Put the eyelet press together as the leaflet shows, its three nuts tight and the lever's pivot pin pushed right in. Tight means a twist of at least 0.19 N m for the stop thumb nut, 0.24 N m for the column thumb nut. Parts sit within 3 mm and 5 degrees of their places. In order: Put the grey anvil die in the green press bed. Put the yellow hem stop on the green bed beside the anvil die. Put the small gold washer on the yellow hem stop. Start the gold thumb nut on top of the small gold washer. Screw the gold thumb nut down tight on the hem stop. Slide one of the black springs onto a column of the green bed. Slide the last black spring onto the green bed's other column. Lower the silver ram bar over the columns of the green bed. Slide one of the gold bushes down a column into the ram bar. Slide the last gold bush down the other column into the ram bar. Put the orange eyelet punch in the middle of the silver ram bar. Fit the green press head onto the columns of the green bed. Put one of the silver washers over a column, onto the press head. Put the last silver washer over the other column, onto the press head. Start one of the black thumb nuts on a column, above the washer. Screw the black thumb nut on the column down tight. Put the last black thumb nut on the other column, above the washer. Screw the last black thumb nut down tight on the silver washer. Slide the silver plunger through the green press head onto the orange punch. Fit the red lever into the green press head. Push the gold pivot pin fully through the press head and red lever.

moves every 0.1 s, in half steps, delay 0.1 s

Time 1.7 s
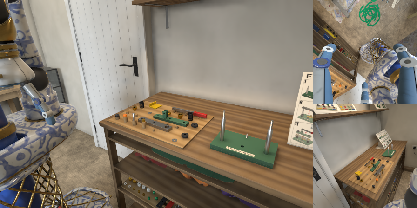C522 R413546350500600500405500532142t500418647i571541647m429541647e377460419

hold
R502504511500494500500t500506500i495497500m505497500
R505510526500486500500t500512500i490494500m510494500
R510516547500476500500t500511500i490494500m510494500
R514524567500466500500t500509499i491495499m509495499
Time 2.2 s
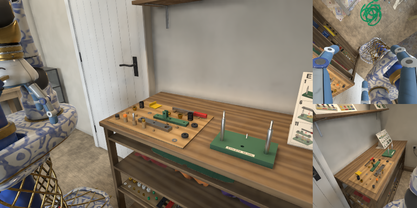C522 R414549356500600500402500522126t500429647i561535647m439535647e375459422

R517530581500460500500t500506500i491495500m509495500
R517534590500454500500t500505500i490495500m510495500
R518534596502452500500t500506500i490494500m510494500
R520534596502452500500t500507500i490494500m510494500
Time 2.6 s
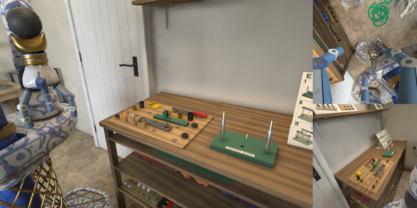C522 R418555372500600499400499493106t500436647i551530647m449530647e372458429

R520536596502450500500t500508500i490494500m510494500
R519536594502450498500t500508500i490494500m510494500
R519534594502452498500t500508500i490494500m510494500
R520534596502452500500t500508500i490494500m510494500
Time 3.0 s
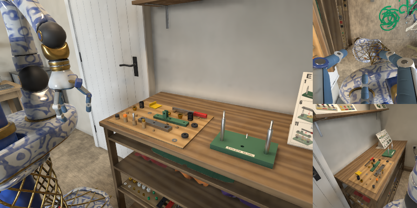C522 R422564396500600500412499452078t500447647i538522647m462522647e368457437

R520536596500452500500t500508500i489494500m511494500
R520536594502452498500t500511500i489494500m511494500
R520536594502452498500t500512500i494496500m506496500
R520536594502450498500t500512500i495497500m505497500
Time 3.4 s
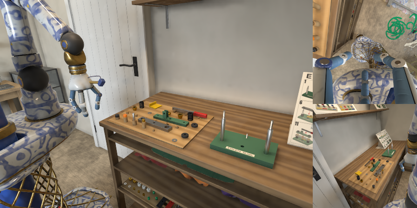C522 R427572417499600499436499423051t500460647i526515647m474515647e368457439

R520536596502450498500t500512500i496498500m504498500
R520534596502452498500t500504499i494497498m506497498
R520534596502452500500t500513495i481489491m519489491
R520536596502452500500t500505500i501500500m499500500
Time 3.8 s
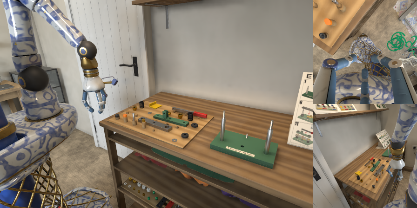C522 R431580438499600499469498405030t500472645i517510644m483510644e375458438

R522536597504452499500t500508498i492496497m508496497e562512489
R522536597504450499500t500498502i509505504m491505504e570516489
R522536595502450498500
R522536597502452498500t500497502
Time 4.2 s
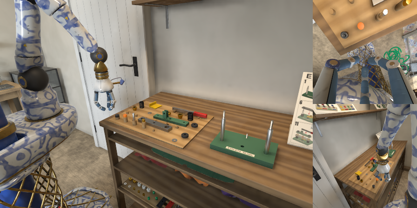C522 R434587456500600499502499400026t500476645i517510645m483510645e386460437

R519534592502456498500
R518530580502460498500
R513530554502472500500
R507534524
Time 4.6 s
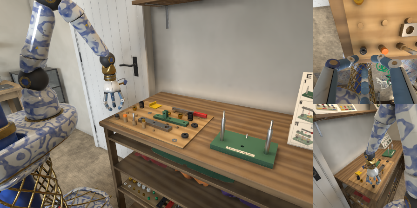C522 R438595476500600499535499406035t500474647i522513647m478513647e404467443

R503528505502498498500
hold
hold
hold
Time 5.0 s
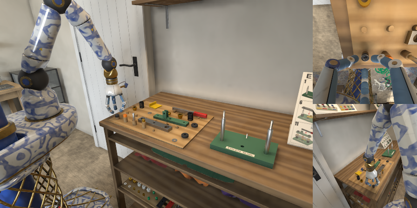C522 R438599476500600500536500407035t500474647i522513647m478513647e407468444

hold
R502514500
R502530498e528516504
R502534498
R500528498
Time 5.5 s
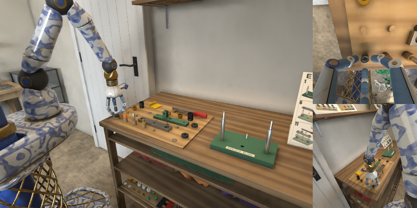C522 R439603476500600500536500407035t500474647i522513647m478513647e412471445

R498516500
hold
R500500500
hold
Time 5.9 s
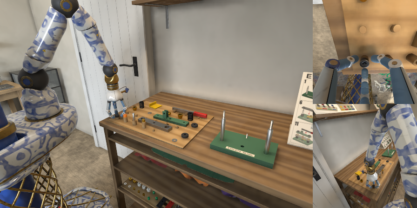C522 R439606476500600500536500407035t500474647i522513647m478513647e413472446

Rt500503500i498499500m502499500
Rt500505500i496498500m504498500
Rt500505500i496498500
Rt500505500i496498500m504498500
Rt500505500i496498500m504498500
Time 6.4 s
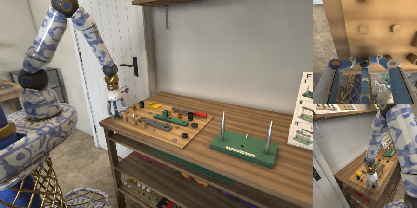C522 R439606476500600500536500407026t500480647i518511647m482511647e413472446

Rt500505500i496498500m504497500
Rt500501500i496497500m502499500
Rt500502499i499499499
Rt500506497i494497497m507496497
Rt500510495i490494494m511493494
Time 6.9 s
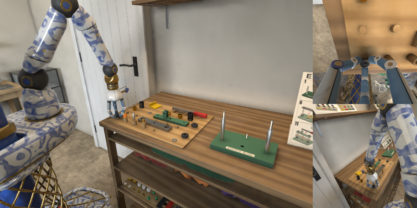C522 R439606476500600500536500407021t500482647i516509647m483510647e413472446

Rt500509496
hold
R500498500i491495496m510494495
R500486500
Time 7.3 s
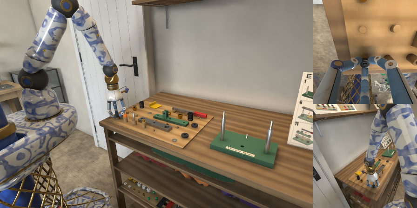C522 R439606476500600500536500407019t500483646i515509646m484509647e413472446

R500472500
R500456500
R500446500
R500442500
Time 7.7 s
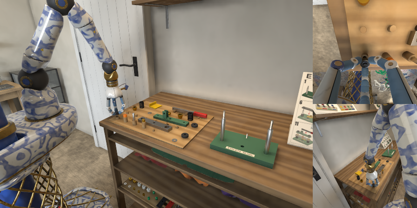C522 R439600476500600500536500407019t500483646i515509646m484509647e408469444

R500444500t500510496i489493494m512492494
R500456500i487493493m513492493
R500470500t500511495i487492493m514491492
R500484500t500509496i489494494m512492494
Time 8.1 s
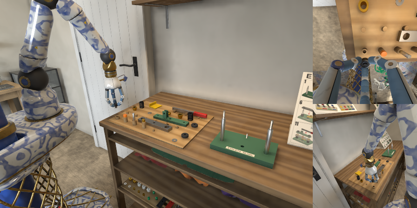C522 R439589476501600500536500407019t500483646i515509646m484509646e399464441

Rt500508497i491495496m509494495
hold
hold
B500499499
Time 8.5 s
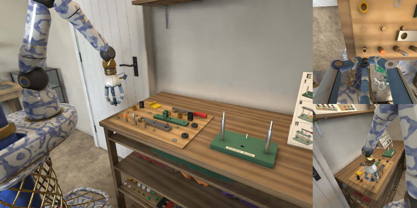C522 R439587476500600500536500407019t500483647i515509646m484509646e397463441

B499494495
B498488490
B498483485
B497477481
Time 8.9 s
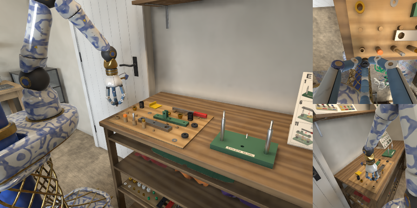C522 R443587473500600500534500406019t500483647i515509646m484509646e402463438

B496471476
B495467472
B495462468
B494458465
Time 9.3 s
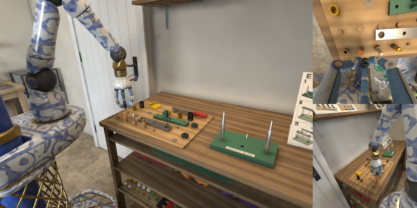C522 R458587460500600500527500404019t500483647i515509646m484509646e416463427

B493455462
B493453460
B493451458
B492450457
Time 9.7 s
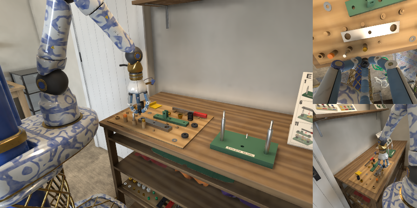C522 R477587442500600500517500401019t500483647i515509646m484509646e429463415

B492450457
B492450458
B493451459
B493453461
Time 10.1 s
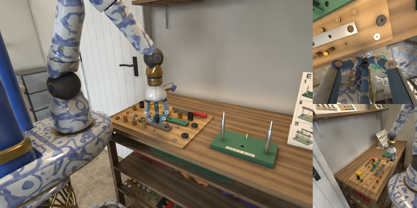C522 R500587412500600500502500400019t500483647i515509646m484509646e451463391

B493456463
B494460466
B495464469
B496468473
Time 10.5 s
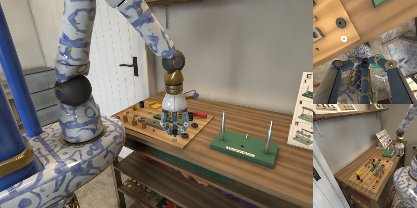C522 R515587388500600500491500400019t500483647i515509646m484509646e463463373

B496473477
B497479482
B498485487
B499491492
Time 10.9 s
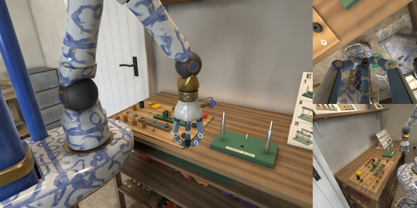C522 R522587373500600500484500401019t500483647i515509646m484509646e469463362

hold
hold
R500498502500498500500
R508498502500486500500
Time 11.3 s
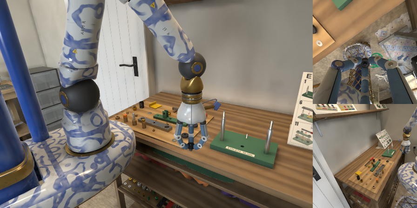C522 R523587371500600500484500401019t500483647i515509646m484509646e469463361

R515498505500470500500
R524496511500452500500
R532496515500438500500i490494495m510493495
R537496516500430500500t500510495i489493494m511492494
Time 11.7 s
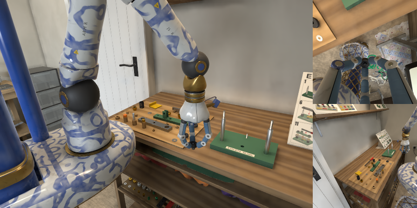C522 R527586373500600500512500401019t500483647i515509646m484509646e472465359

R539494517500426498500t500511495i488492493m513492493e526520473
R539494517500424498500i487492493e527522469
R537494516500424500500m514491493
R539496519500424500500
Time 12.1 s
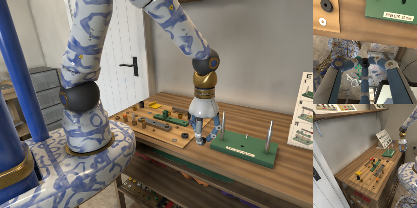C522 R535585377500600500564500423019t500483647i515509646m484509646e479470354

R539496517500422498500
R539494517500422498500e530528474
R539494517500424500500e533532472
R539494517500424500500e532532476
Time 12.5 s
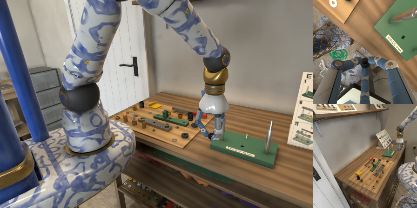C522 R544584380500600500596500472019t500483647i515509646m485509647e486476348

R539494519500424498500e531532480
R539494519500424498500e532534484
R539496517500422498500e532536486
R539496517500422500500e533538489
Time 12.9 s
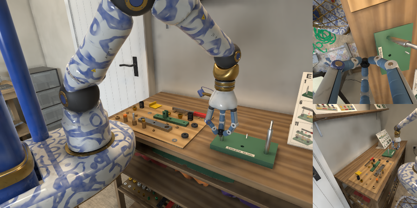C522 R552583384500600500596500530019t500483647i515509646m485509647e493484344

R537494518500424500500e533538491
R537496518500424498500e532538495
R539498517500422498500e531538497
R539500517500422498500e534538501
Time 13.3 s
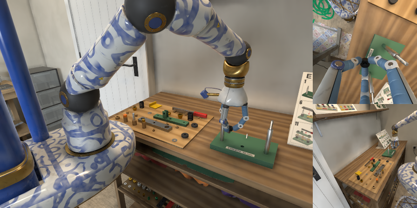C522 R560582388500600500568500573019t500483647i515509646m485509647e498490343

R539506517500424498500e534540505
R537524516498424498500e537550508
R537542518498424498500
R537552518500428498500
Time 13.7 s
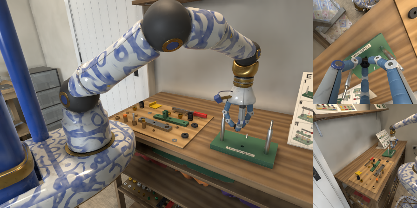C522 R569584391500600500516500599019t500483647i515509646m485509647e506500344

R533554515500436498500
R525544509500450498500
R517530508500464498500
R507516504500482498500
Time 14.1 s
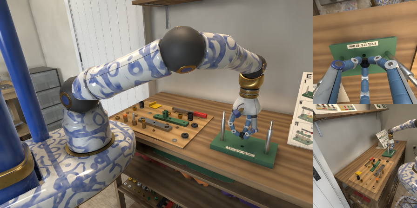C522 R576596395499600500465499594019t500483647i515509646m485509647e514513348

hold
Rt500508496i491495496m509494495
R500498500498500500500
hold
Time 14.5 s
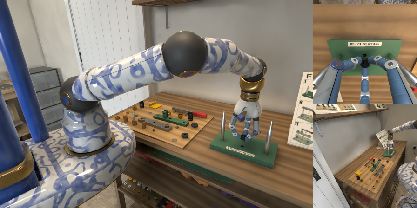C522 R577597395500600501461500592019t500483647i515509646m484509647e514513347

R500500500500500500500
hold
R500504500
R500508500
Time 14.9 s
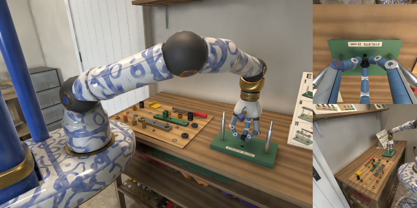C522 R577598395500600500461500592019t500483646i515509646m484509647e514513348

R500510500
R500510500e503510497
R500510500e503512495
R500510500
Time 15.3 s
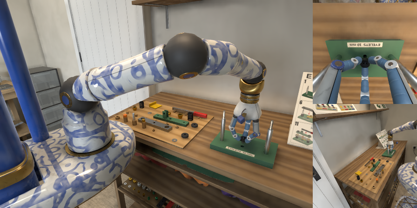C522 R577600395500600500461500592019t500483646i515509646m484509647e515514348

R500510500
R500510500
R500510500
R500508500
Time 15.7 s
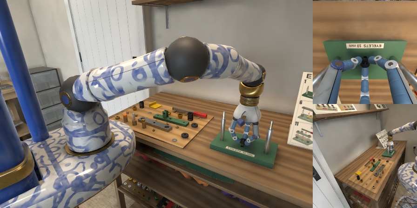C522 R577602395500600500461500592019t500483646i515509646m484509647e515516347

R500506500
R500506500
R500508500
R500510500
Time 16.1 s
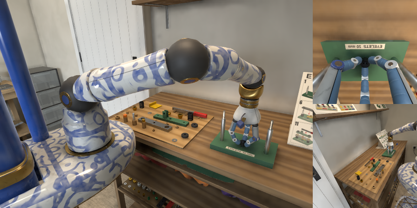C522 R577604395500600500461500592019t500483646i515509646m484509647e516517348

R500508500
R500508500
R500506500
R500506500
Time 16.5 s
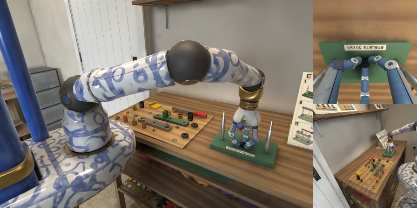C522 R577606395500600500461500592019t500483646i515509646m484509646e516518348

hold
R500500500t500508497i490493495m511493495
Rm511493494
hold
hold
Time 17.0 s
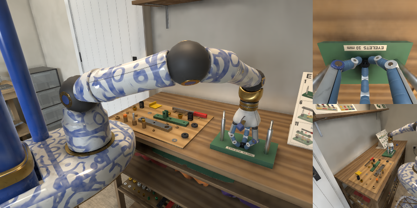C522 R577606395500600500461500592019t500483646i515509646m484509646e516518348

hold
hold
R500500498t500506497i492495496m508495496
Rt500502499i498499499m502498499
Rt500499500i501500500m499500500
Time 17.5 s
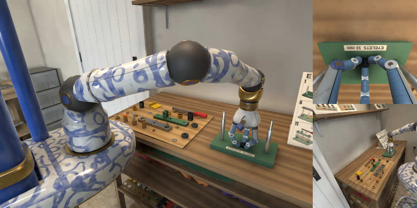C522 R577606395500600500461500592019t500483646i515509646m485509646e516518348

Rt500498500i501500500m499500500
Rt500498500i502501500m499501500
Rt500497500i502501500m498501500
Rt500493500i505503500m494503500
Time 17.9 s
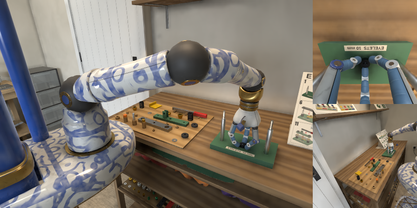C522 R577606395500600500461500592024t500481646i517510647m483511647e516518348

Ri506504500m493503500
Rt500494500i505503500m495502500
Rt500496500i502501500m498501500
hold
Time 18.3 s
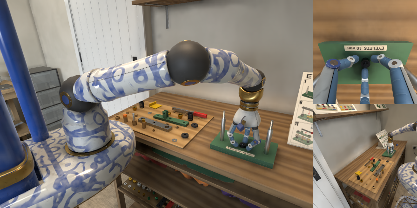C522 R577606395500600500461500592036t500475646i522513646m477513647e516518348

Rt500501500
R500496500t500503499i496498499m504498499
R500478500t500509497i489494495m511493495
R500456502t500514494i482490491m518489491
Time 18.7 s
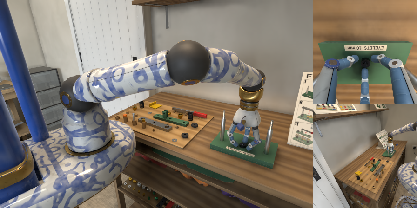C522 R577604395500600500461500592029t500476645i519511645m481511645e516517348

R497432503500502500500t500498502i504502502m497502502
R497414505500504500500
R497400512500506500500m489507505e486456509
R493398521500510502500e486460515
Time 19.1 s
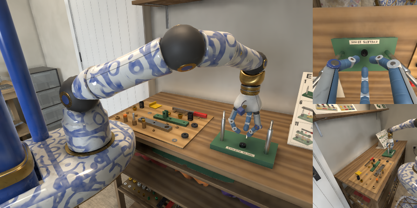C522 R577589396501600500463500593030t500476647i520511646m481511646e513510348

R487408540500520502500t500499500e490460528
R481428561500530502500
R470466582500542502500
R463498594500552500500
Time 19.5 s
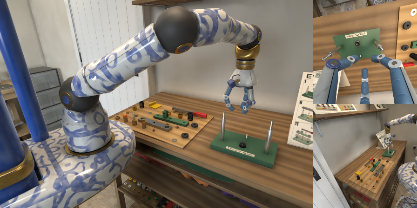C522 R573571406500600500480500598035t500474647i522513647m478513647e511501354

R458512599500554500500e505488552
R456516599502554500500
R456520599502556500500
R455520597502556500500
